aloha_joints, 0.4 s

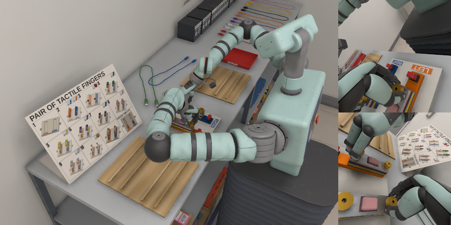R joints 95 58 -87 117 81 -52 53, 470 -48 917, -1 -1 -100, 62 78 -2, 16, tips 11 25 104, 18 53 106, 3 53 105. L joints 87 58 -78 114 132 -64 -32, 388 57 917, 0 1 -100, 40 92 1, 16, tips 14 -25 104, 18 -53 105, 3 -54 105. Torso joints 211. Base. Camera 11 926 1847, 36 -64 -68, -87 -50 1
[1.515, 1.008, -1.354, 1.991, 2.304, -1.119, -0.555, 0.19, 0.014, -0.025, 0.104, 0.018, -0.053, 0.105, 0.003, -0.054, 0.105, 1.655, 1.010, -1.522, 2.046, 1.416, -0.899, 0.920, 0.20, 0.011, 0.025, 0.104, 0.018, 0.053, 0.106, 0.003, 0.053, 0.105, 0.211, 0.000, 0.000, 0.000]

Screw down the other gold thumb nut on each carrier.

[1.540, 0.820, -1.326, 1.752, 2.655, -1.622, -0.975, 0.01, 0.013, -0.031, 0.102, 0.017, -0.046, 0.103, 0.003, -0.052, 0.104, 1.720, 0.888, -1.561, 2.134, 1.278, -1.410, 1.953, 0.01, 0.016, 0.033, 0.102, 0.018, 0.047, 0.104, 0.003, 0.050, 0.104, 0.211, 0.000, 0.000, 0.000]
